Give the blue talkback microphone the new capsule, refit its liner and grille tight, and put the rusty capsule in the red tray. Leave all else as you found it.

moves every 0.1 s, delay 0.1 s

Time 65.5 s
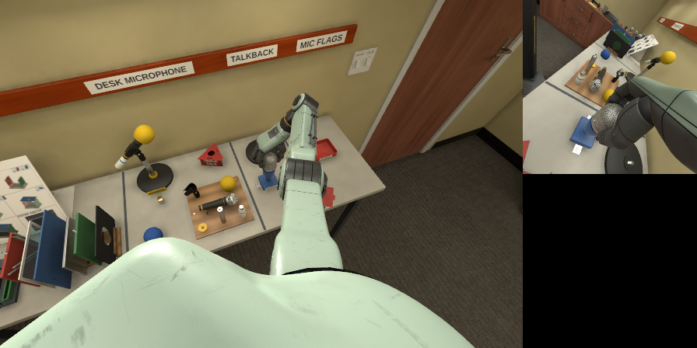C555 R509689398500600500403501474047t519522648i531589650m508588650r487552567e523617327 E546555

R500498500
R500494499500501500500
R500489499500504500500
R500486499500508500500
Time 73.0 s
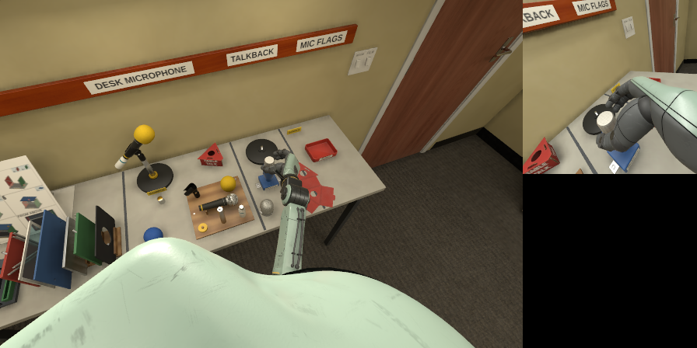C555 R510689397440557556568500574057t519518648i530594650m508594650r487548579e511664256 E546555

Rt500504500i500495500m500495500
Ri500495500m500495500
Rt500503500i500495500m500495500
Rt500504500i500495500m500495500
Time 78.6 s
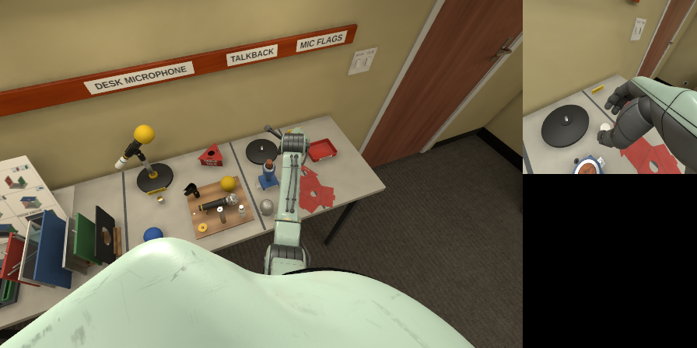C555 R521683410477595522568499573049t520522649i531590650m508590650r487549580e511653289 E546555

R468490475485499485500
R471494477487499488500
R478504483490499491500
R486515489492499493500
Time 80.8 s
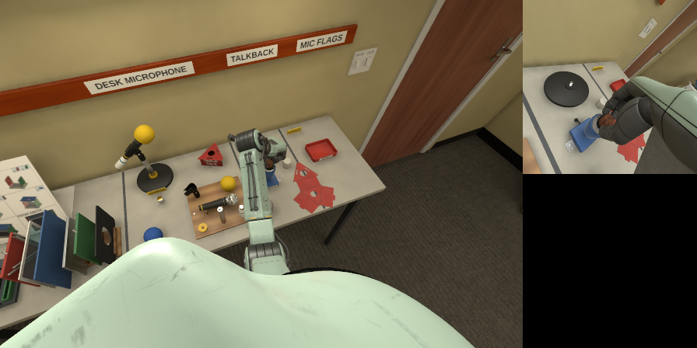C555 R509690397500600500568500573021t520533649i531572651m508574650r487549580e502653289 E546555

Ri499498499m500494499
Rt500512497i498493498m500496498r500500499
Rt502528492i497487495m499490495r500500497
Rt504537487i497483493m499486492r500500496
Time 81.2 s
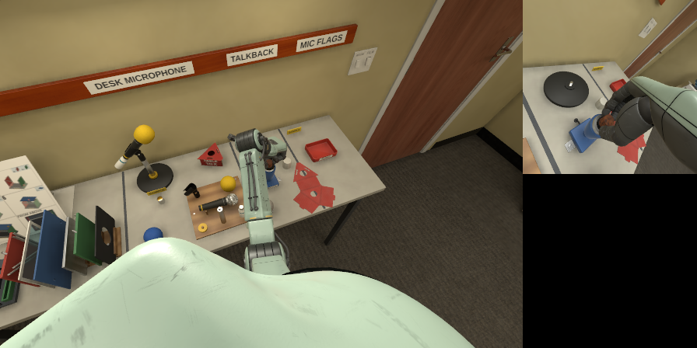C555 R508690397500600500568500573018t520533648i531570650m508571650r487549579e502653289 E546555

R500498500t503530490i497485494m499488494
R501496500r500500497
R501494500t503529490i497484494r500500497
R501491500t504533487i497482493m499486493r500500497
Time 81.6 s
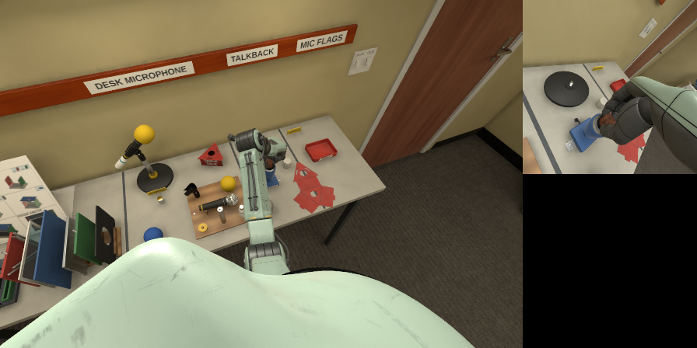C555 R508690397500600500568500573016t520535648i531570650m508571650r487549576e502653289 E546555

R501485500t504537485i497480492m499484492r500500497
R500482499t505539483i496479491m499483491r500501497
R503484497t505538484r500501497
R509485495499499500500t503531488i495483493m500486493r500501497
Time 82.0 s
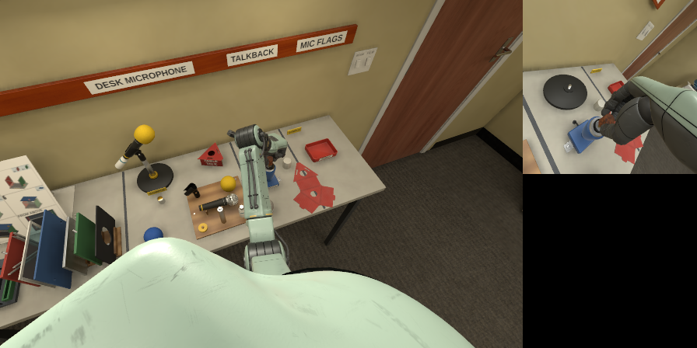C555 R509684398500600500568500573015t520536648i532570650m508571649r487549571e502652291 E546555

R517498491t503527491i496485494m500488494r500501497
R524517485
R528531482t503529490i497484494m499487494r500502499
R527536483
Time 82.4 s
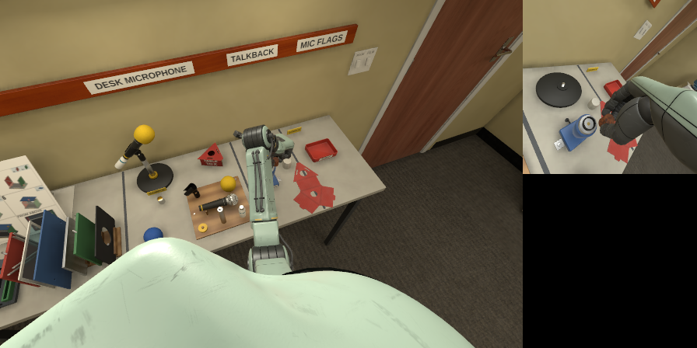C555 R516685393500600500567500574016t520536648i531570650m508571650r487550568e505654286 E546555

R522538487t504533488i496482493m499485493
R516539491t504536486i496480492m499483492
R511537494t505538484i495479491m499482491
R507534495
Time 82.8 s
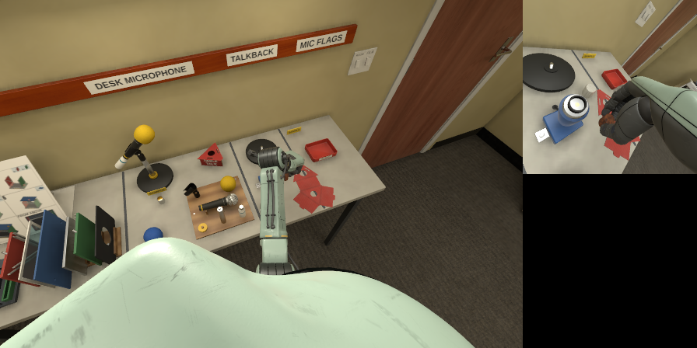C555 R526701387500600499567501574015t520536648i532570650m508571650r487552568e508658277 E546555

R504530496
R502526498
R501520500
R500516500
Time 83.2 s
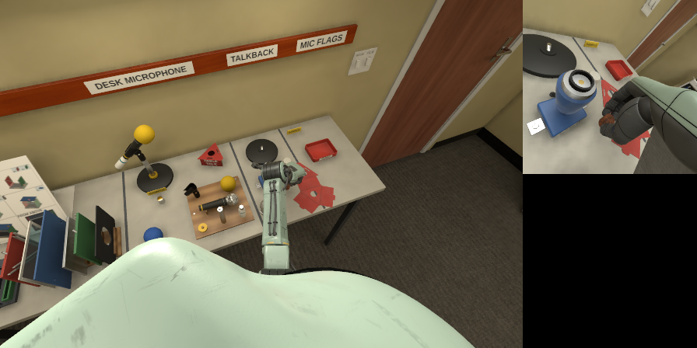C555 R528716386500600499567500574016t520536648i530570650m508571650r487552568e509659275 E546555

R500512500t504534487i497480492m499484492r500500499
R500508500t503527491i498484494m499487494
R500503500
hold
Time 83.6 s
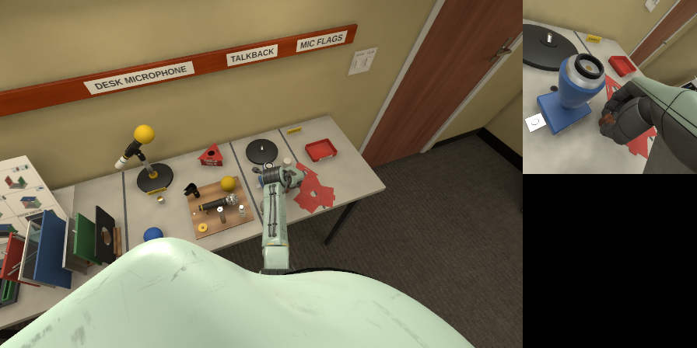C555 R528721386500600500567500574016t519536648i532570650m509571650r487552567e509659275 E546555

hold
Rt503525492i496486495m499489495
R500501500500499500500t501512497i498494498m499495498
Rt500499500i501500500m501500500
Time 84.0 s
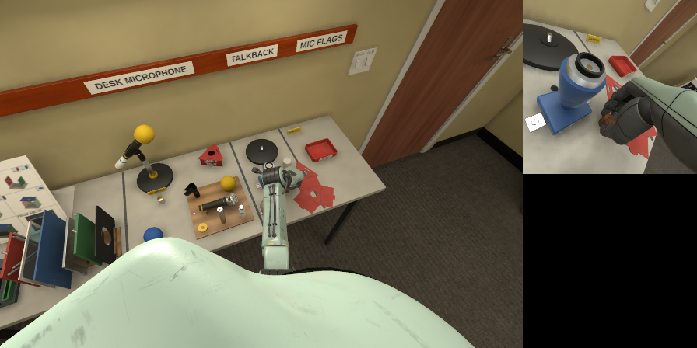C555 R528721386500600500567500574016t519535649i531570650m508571650r487552567e509659274 E546555

Ri501500500m501501500
R500500500500499500500i500501500
R500499500t500500499m500501500
R500493500t500499500i499502500m500502500
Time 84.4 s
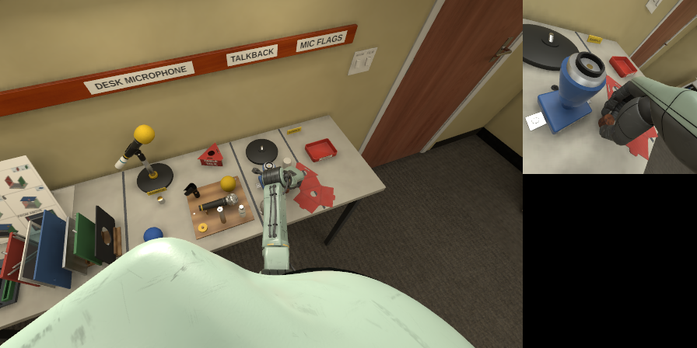C555 R528721386500600500566500575020t519533649i532572651m509573650r487552567e509659274 E546555

R500485500t500496500i500507500m499507500r500499502
R499475500t500492500i500513499m499511500r500498506
R498468499500499501500t500491500i499514499m499512500
R494461499t500494500m500508500r500499506
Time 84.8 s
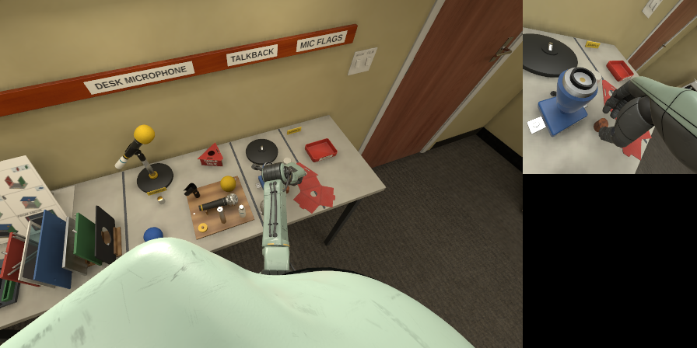C555 R527711386500600500566500575038t519526648i532583650m508583650r487550572e509660274 E546555

R488457499500499501500t500499500i499504500r500499506
R477458498501498501500r500499506
R467464497501498501500i500499500
R458474496500498501500r500499502
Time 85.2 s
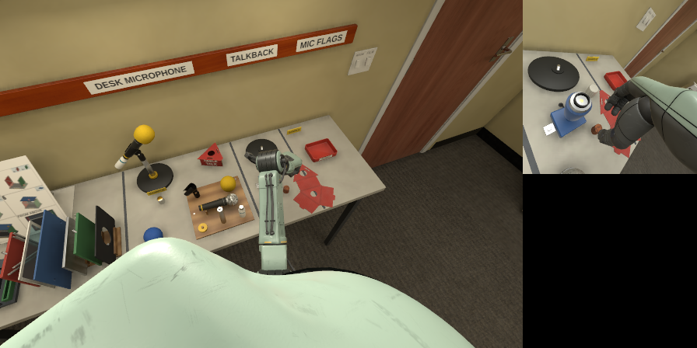C555 R520695385498600502564500577043t519525648i531587650m508587650r487549578e508659274 E546555

R452483495500498501500r500500501
R450491495501498502500r500500501
R449497495501497502500
R449500494500497502500
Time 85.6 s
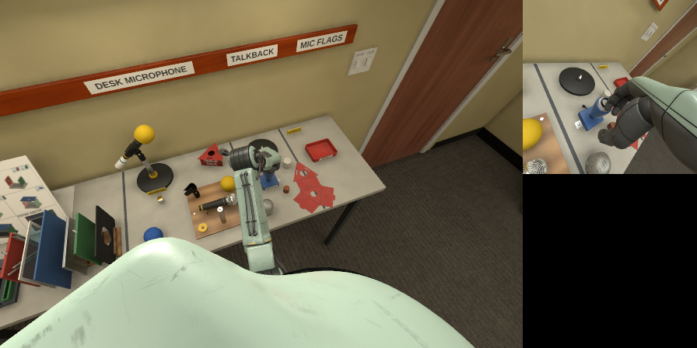C555 R496688383496600504561499579043t519525648i531587650m508587650r487549580e501659274 E546555

R449500494500497502500
R449500494501497503500
R450500494501497503500
R450500494501497502500
